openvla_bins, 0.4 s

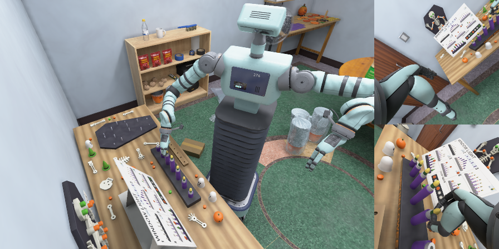R -113 158 1122, 0 77 64, -23 62 -75, 4, tips 14 26 90, 15 48 92, 5 38 55. L 461 127 741, 2 76 65, 80 -40 45, 81, tips 13 10 103, 18 -89 104, 3 -90 105. Base. Camera 957, -2 -76 -65

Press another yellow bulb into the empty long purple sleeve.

128 129 129 128 128 128 27 128 124 129 128 133 128 128 128 128 128 128 128 128 128 128 255 128 128 128 128 128 128 128 128 128 128 128 128
